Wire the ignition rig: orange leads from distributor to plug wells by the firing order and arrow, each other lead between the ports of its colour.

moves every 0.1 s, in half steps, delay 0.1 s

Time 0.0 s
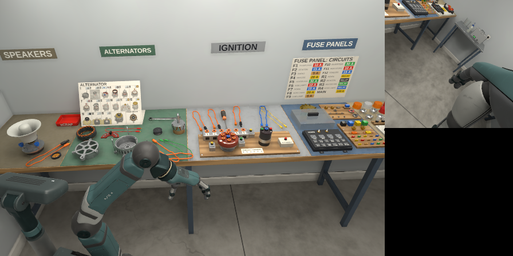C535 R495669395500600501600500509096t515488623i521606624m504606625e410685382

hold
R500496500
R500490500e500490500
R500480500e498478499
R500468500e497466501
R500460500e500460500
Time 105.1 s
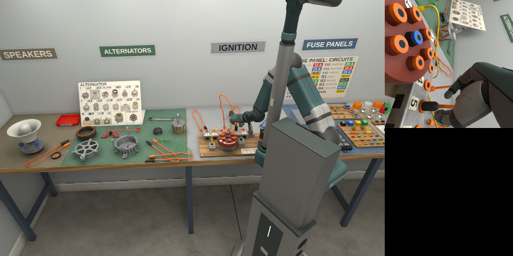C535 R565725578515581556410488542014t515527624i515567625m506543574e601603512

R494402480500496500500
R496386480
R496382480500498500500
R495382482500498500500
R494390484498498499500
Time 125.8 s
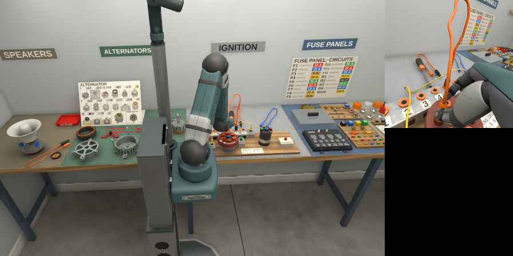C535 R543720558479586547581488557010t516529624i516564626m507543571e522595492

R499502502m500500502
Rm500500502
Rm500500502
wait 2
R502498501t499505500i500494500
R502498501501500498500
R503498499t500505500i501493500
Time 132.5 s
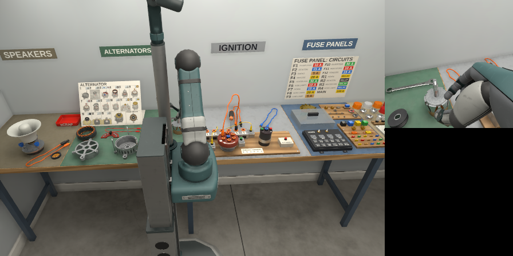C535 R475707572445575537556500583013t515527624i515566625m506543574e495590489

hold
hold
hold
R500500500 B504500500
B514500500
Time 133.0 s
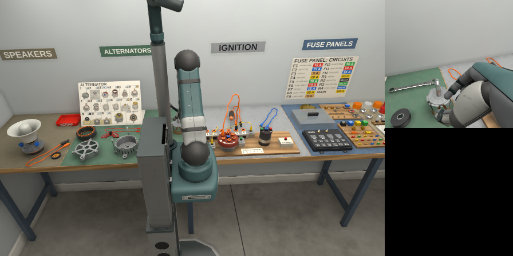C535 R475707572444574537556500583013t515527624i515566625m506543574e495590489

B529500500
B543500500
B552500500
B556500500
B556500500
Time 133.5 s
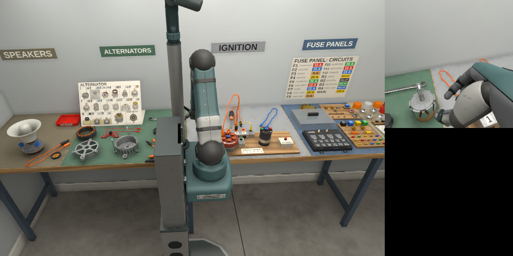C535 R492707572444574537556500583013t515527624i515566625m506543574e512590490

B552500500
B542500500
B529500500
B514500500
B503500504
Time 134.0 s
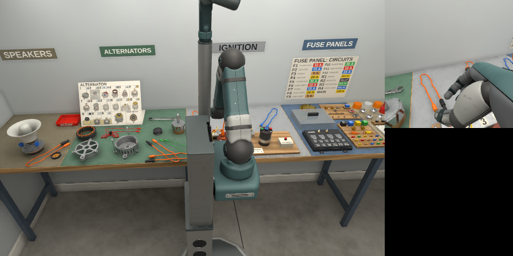C535 R518707574444574537556500583013t515527624i515566625m506543574e538590491

B499500513
B500500525
B500500537
R500500500 B500500548
B500500557
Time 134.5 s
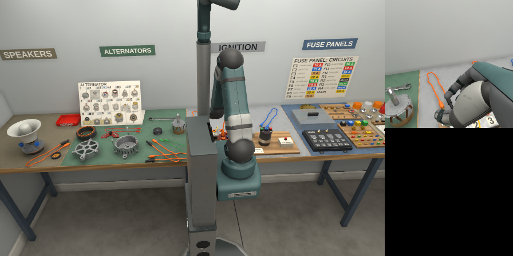C535 R510707573442574533550500587013t515527624i515566625m506543574e535590492

B500500564
B500500570
R498500499 B500500574
B500500576
B500500576
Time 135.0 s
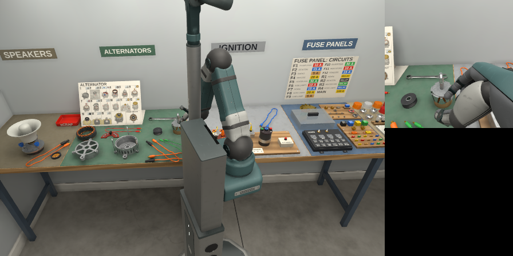C535 R478707563435574518527500596013t515527624i515566625m506543574e524591492

B500500574
B500500569
B500500564
B500500557
R503500499 B500500548
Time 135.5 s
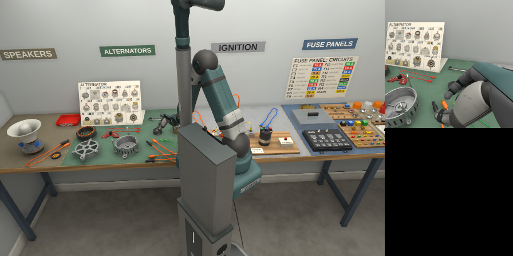C535 R448707545433574499500500600013t515527624i515566625m506543574e511591489

B500500537
B500500526
B500500514
R502498501
hold
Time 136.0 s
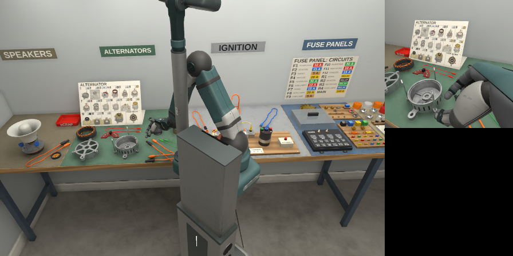C535 R436707534434574491487500599013t515527624i515566625m506543574e506591486

R500500500
hold
R500500500
hold
hold
hold
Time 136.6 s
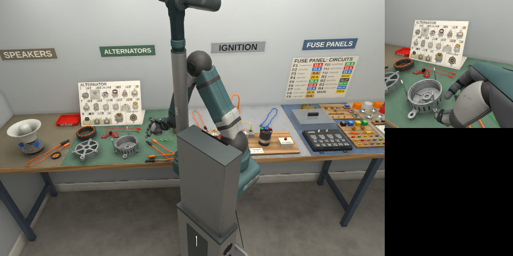C535 R437707534433574491487500599013t515527624i515566625m506543574e506590486

R506538492500502504500
R512576484498504508500
R513596482499504511500
R513600482499504511500
R516598481499504511500
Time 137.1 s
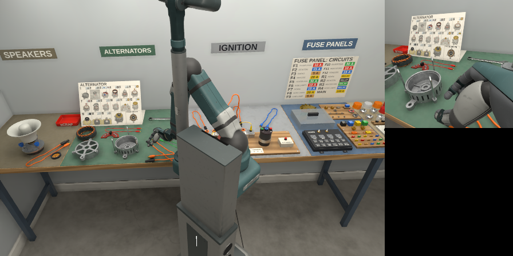C535 R439723531429570492489500599013t515527624i515566625m506543574e497600494

R516592481500504509500
R514580485500502509500
R511562487499502506500
R506534492
hold
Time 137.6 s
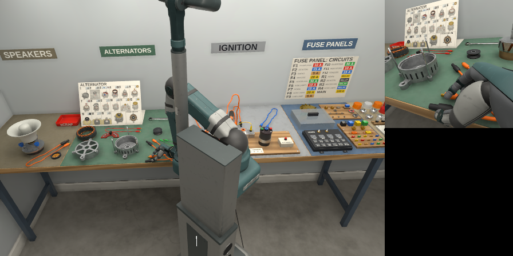C535 R442744527424564494492500600013t515527624i515566625m506543574e482624505

hold
hold
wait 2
R490516515
R482532527502502501500
R487536518
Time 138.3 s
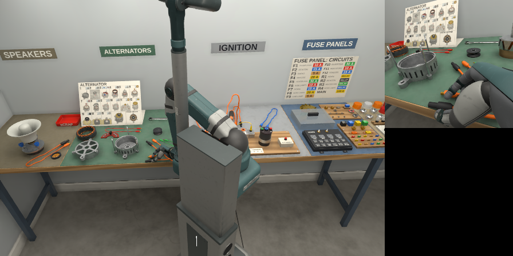C535 R441746528424565494492500600013t515527624i515566625m506543574e481626506

R497528507
R502514501
hold
hold
Ri499503501
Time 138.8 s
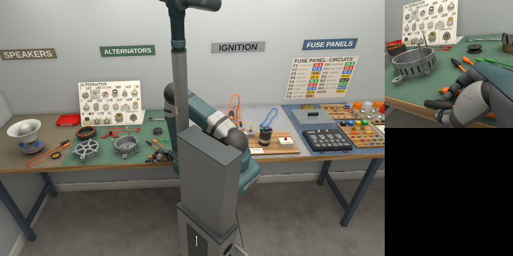C535 R439751530423564495493499600011t515527624i516564625m506543574e480633508

Ri498504501
Rt500504500i499499501
R500506500i499497500
R500508500t500504500i500496500
Rt500499500
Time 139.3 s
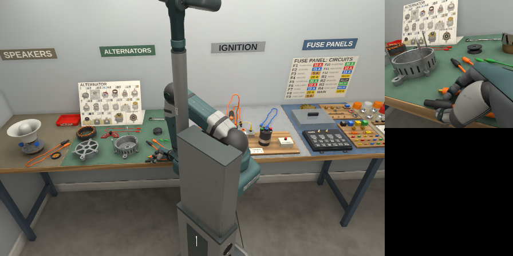C535 R439752531423564495493499600008t515530624i516561625m506543574e480633508

Rt501512497i501491497m500500498
R499504497t502524491i503480491m500500497
Rt503533486i505472485
Rm500500497
Ri506472485m500500497
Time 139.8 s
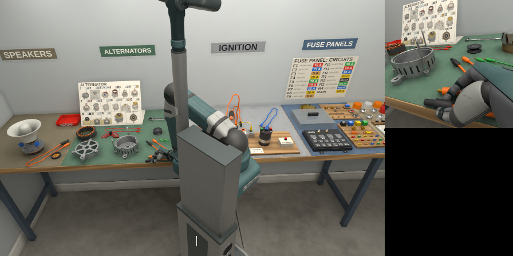C535 R439752531423564495493499600004t515532624i516558625m506544572e480633508

Rt504531486m500500497
Rm500500497
R499502497
R500490500m500500497
R503472508498504504500
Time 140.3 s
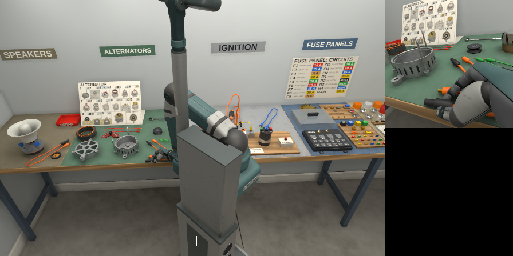C535 R439752531423564495493499600004t515532624i516558624m506544568e480633508

R511446523502510514500t503528488i505474487m500500497
R521428535506514525500t502521493i504480492m500500497
R525420541508518530500t501513496i502487496
R526418543510518534500t501517495i501484494m500501498
R527410540510518538500t503520493i499480491
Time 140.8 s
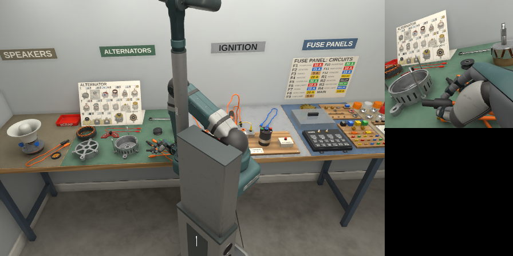C535 R443736538414551505503496600004t514532624i520558625m506544564e485625510

R529402536513516542500t504524491i503477489
R529394536516514545500t505527489i505475488
R532392535515512547500t505530487i506472486
R530390534517510548500t505531486i506471485
R530388534517508548500
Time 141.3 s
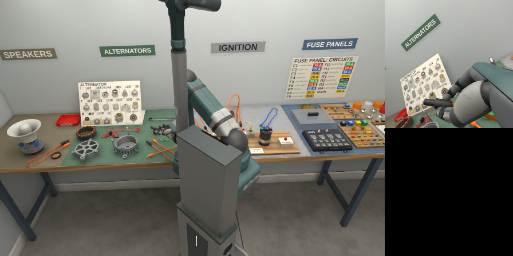C535 R450708549403513522521489597004t515532624i516558625m506545563e493619512

R527388535517506544500
R522386533516504541500
R515382525515500534500
R507378519514498527500
R500376513510498520500
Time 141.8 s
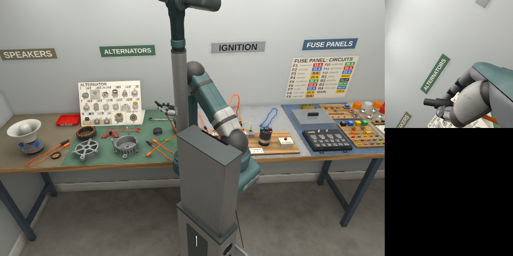C535 R456675557407473525530485594004t515533624i516558625m506545563e501608509

R497378512509496518500
R495378511507496517500
R493378510506496514500
R494382508506496512500
R495388506505498509500
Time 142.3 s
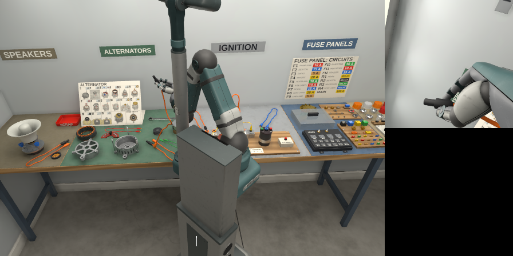C535 R454640561412456519529483594004t515533624i516558625m506545563e513591494

R496394505504498506500
R496400505
R496408505
R496410503
R495410502500500500500
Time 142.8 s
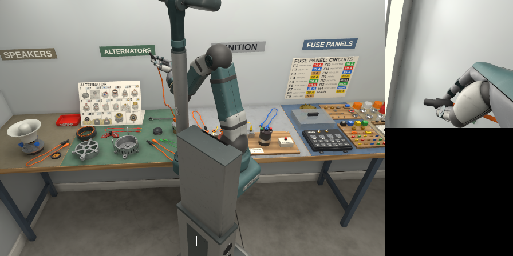C535 R453611562414451516528482594004t515533624i516558625m506545563e525582477

R495416502
R497450501500500500500
R502484501
hold
hold
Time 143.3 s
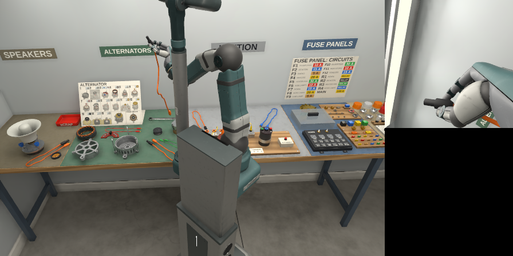C535 R452595562414451516528482594004t515533624i516558625m506545563e531579469

hold
R500500500
hold
hold
hold
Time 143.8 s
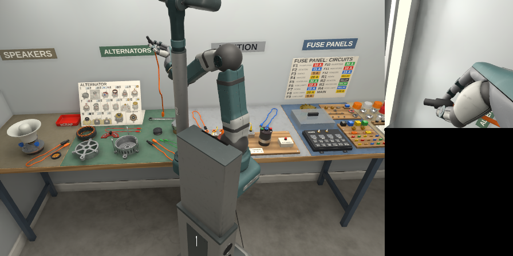C535 R452595562414451516528482594004t515533624i516558625m506545563e531579469

hold
hold
hold
hold
hold
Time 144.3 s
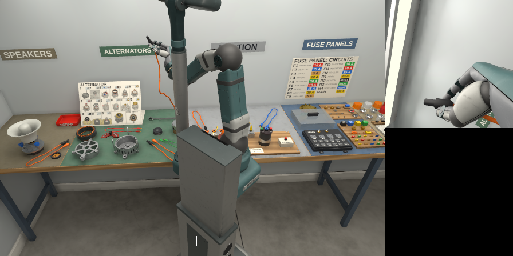C535 R452595562414451516528482594004t515533624i516558625m506545563e531579469

hold
hold
hold
hold
hold
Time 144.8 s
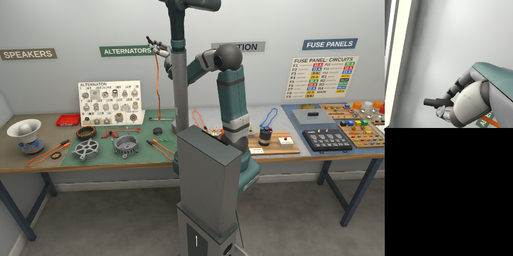C535 R452595562414451516528482594004t515533624i516558625m506545563e531579469

hold
hold
hold
hold
hold
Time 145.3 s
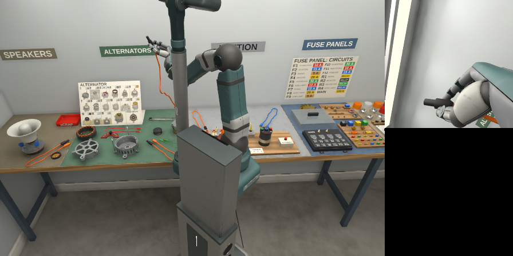C535 R452595562414451516528482594004t515533624i516558625m506545563e531579469

hold
hold
hold
hold
hold
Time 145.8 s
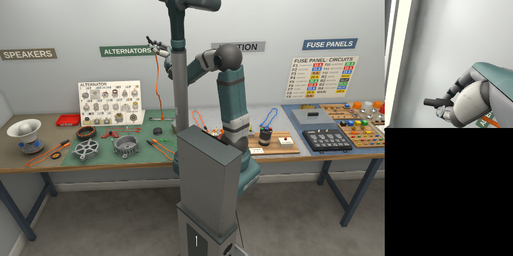C535 R452595562414451516528482594004t515533624i516558625m506545563e531579469

hold
hold
hold
hold
hold
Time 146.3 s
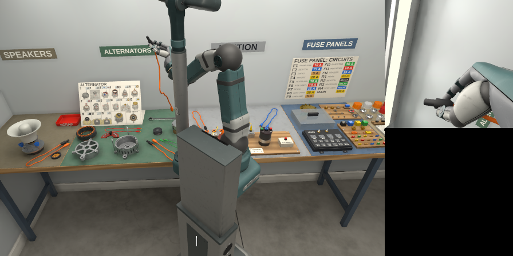C535 R452595562414451516528482594004t515533624i516558625m506545563e531579469

hold
hold
hold
hold
hold
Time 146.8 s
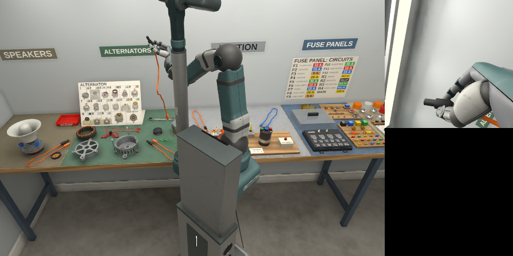C535 R452595562414451516528482594004t515533624i516558625m506545563e531579469

hold
hold
hold
hold
hold
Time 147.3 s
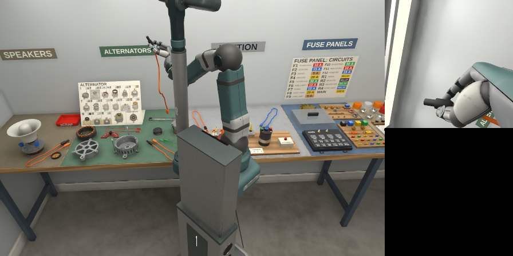C535 R452595562414451516528482594004t515533624i516558625m506545563e531579469

hold
hold
hold
hold
hold
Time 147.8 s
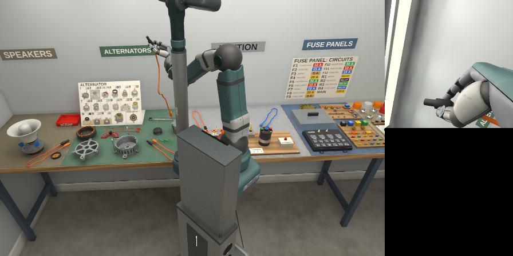C535 R452595562414451516528482594004t515533624i516558625m506545563e531579469

hold
hold
hold
hold
hold
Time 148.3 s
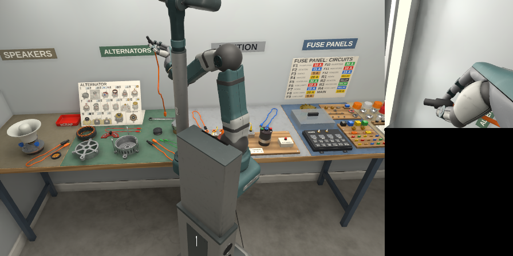C535 R452595562414451516528482594004t515533624i516558625m506545563e531579469

hold
hold
hold
hold
hold
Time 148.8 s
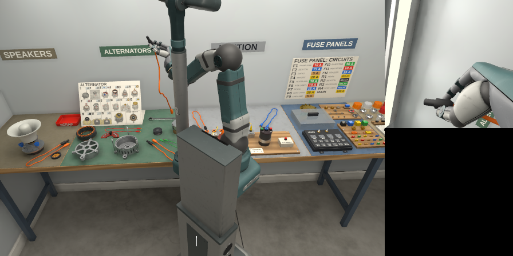C535 R452595562414451516528482594004t515533624i516558625m506545563e531579469

hold
hold
hold
hold
hold
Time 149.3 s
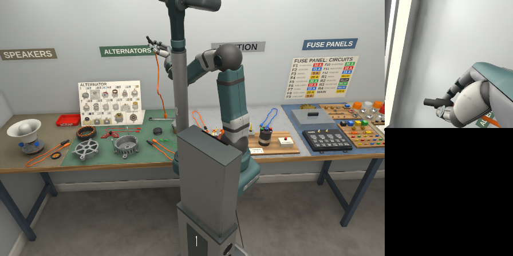C535 R452595562414451516528482594004t515533624i516558625m506545563e531579469

hold
hold
hold
hold
hold
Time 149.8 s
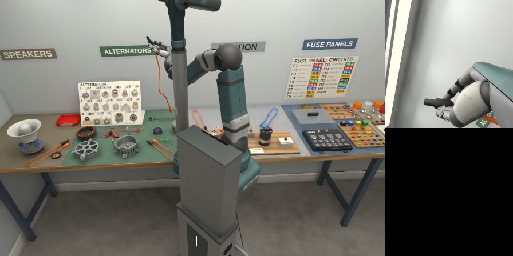C535 R452595562414451516528482594004t515533624i516558625m506545563e531579469

hold
hold
hold
hold
hold
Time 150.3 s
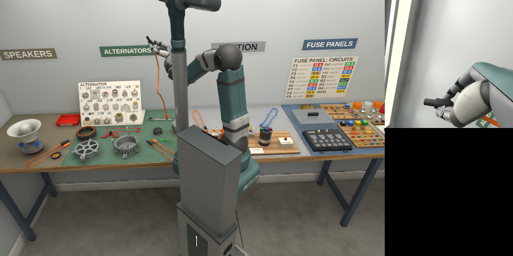C535 R452595562414451516528482594004t515533624i516558625m506545563e531579469

hold
hold
hold
B500500494
B500500482
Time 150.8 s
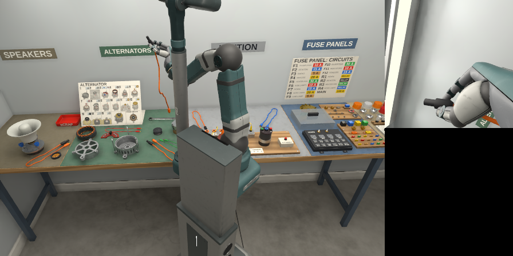C535 R452595562414451516528482594004t515533624i516558625m506545563e531579469

B500500465
B500500451
R504500500t505526489i505475488 B500500440
Rt504519493i503482492m500501499 B500500434
Rt503513496i502487495 B500500432
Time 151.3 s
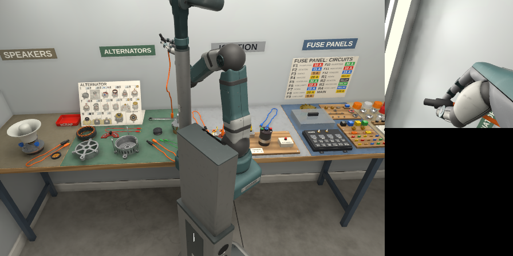C535 R470595572418451528541482589004t515532624i516558625m506545563e534579469

B500500434
B500500441
Rm500499500 B500500451
B500500464
B500500480
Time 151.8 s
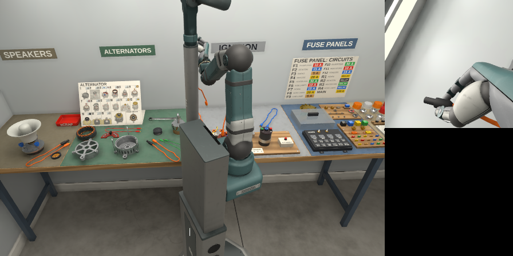C535 R501595583426451546561482577006t517532624i516559625m506546562e539579467

R497500501 B499500493
B494500494
B486500487
B477500478
R497498496 B469501470
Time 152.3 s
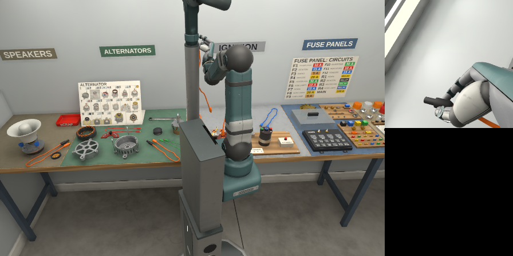C535 R506595584429451550565482574005t517532624i516559625m506545562e538579466

Rt500514496 B463501463
B457502458
R500500500 B451502452
B445503447
B440503442
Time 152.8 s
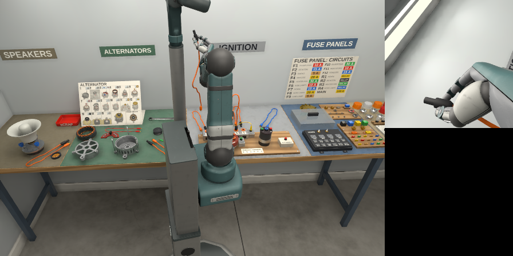C535 R506595579437451560575482563005t516531624i516559625m506545562e520579458

B436504438
R500500500 B434504436
B432504434
B431504433
B430505432
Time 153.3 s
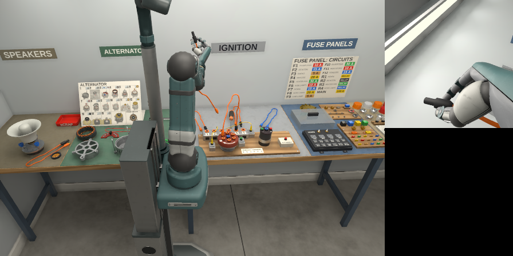C535 R504595573454451574588482543005t516531624i516559625m506545562e489579452

B431505433
B432505435
B435504438
B438504441
B442504444
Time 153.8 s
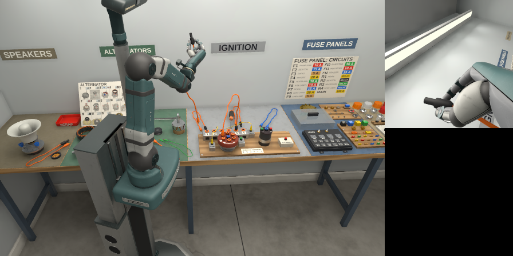C535 R500595567474451583596482519005t516531624i516559625m506545562e455579454

B447503449
B453503456
R502500501 B459502461
Rt499514495 B466502469
B473501475
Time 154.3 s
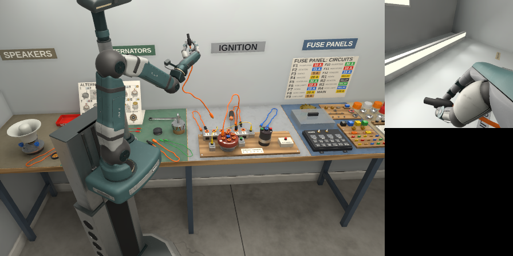C535 R497595563491451587598482500005t516531624i516559625m506545562e430579461

B480501482
R500500500 B488501489
hold
hold
hold
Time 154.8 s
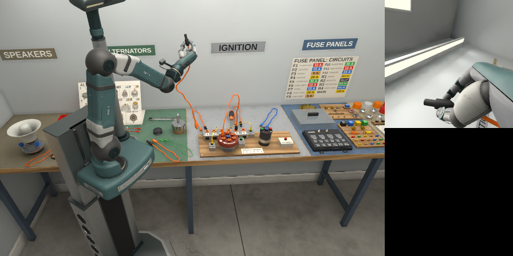C535 R494595563495451587598482495005t514532624i516559625m506545562e422579464

hold
Rt502514496
hold
hold
hold
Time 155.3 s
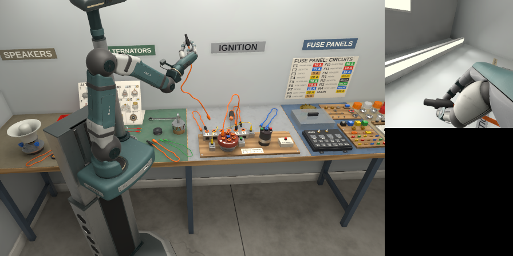C535 R495595562496451587598482495005t514532624i516559625m506545562e422579464

hold
B500500500
hold
R504502506
R524512543500498500500
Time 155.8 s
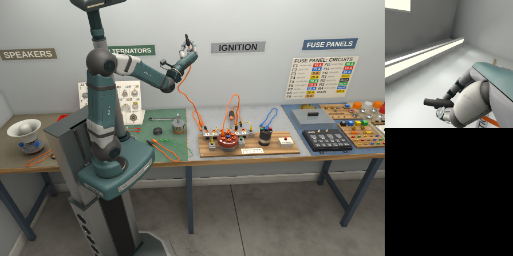C535 R495595562496451587598482494005t514531624i516559625m506545562e422579464

R546524580500496500500
R559534599t502516495i502485494m500500501
R559534599500498500500t502519494i503482493
R557530594500498500500t503522492i504479491
R557532594499498502500t504525490i505476489
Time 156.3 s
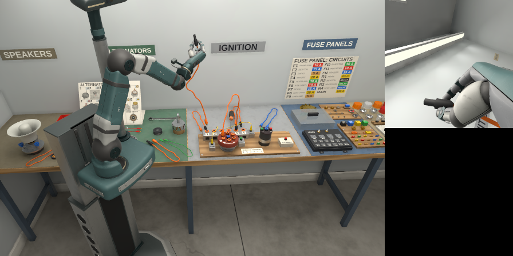C535 R506601583493451587598481497005t514532624i516558625m507545563e436587482

R559536595499498502500t504528488i505473487
R558540590500498500500t504531487i506471485
R552548576
R546558560
R540562546
